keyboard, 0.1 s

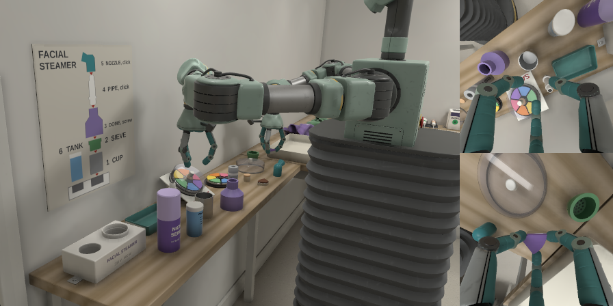R 184 425 1570, 0 100 0, 36 0 93, 37, tips 0 -27 147, 23 13 146, -22 14 146. L -90 332 1071, 0 100 0, -44 0 -90, 48, tips 0 32 146, 28 -16 146, -27 -16 146. Base. Camera 502, 1 28 96, 100 -4 0

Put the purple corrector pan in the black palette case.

R> a17 s21 e7 x15
